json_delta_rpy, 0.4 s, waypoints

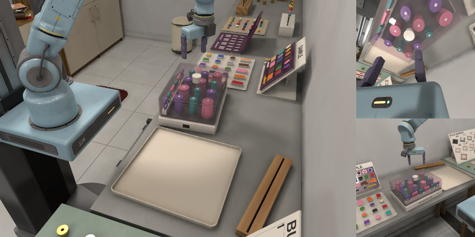R 467 310 238, 0 0 -100, 56 83 0, 72. Camera 692 -574 633, -26 75 -61, 94 33 0

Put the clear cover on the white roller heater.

{"done": true}
